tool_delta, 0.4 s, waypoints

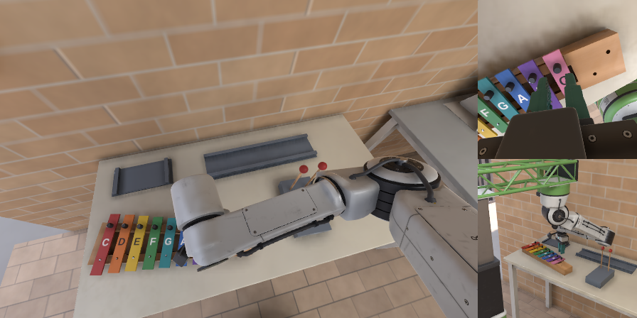R -70 522 94, 0 100 0, 97 0 -25, 22. Base. Camera 1422, 0 86 51, 100 0 0

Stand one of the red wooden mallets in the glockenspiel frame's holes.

R500500500 B465479500
